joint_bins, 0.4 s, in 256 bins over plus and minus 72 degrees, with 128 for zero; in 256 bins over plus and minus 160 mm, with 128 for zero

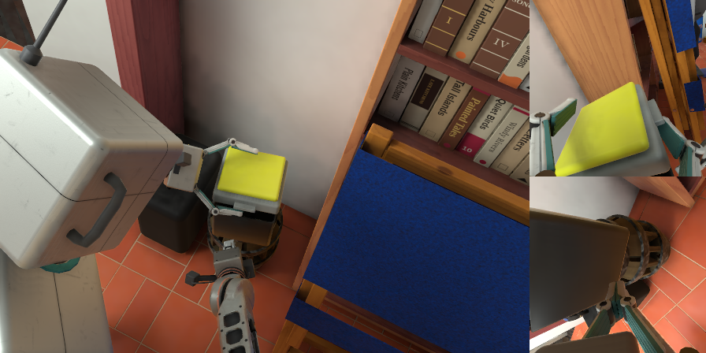R joints 96 2 -107 68 -146 20 -90, 587 185 318, 19 68 -71, 7 -73 -68, 0. L joints 26 40 -21 116 -30 -15 37, 640 261 489, 90 -34 -28, -44 -76 -48, 130. Torso joints 24. Camera 379 -377 1832, 20 42 -88, 96 -28 8

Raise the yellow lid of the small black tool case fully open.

128 128 128 128 128 128 128 1 133 123 115 138 140 81 115 189 128
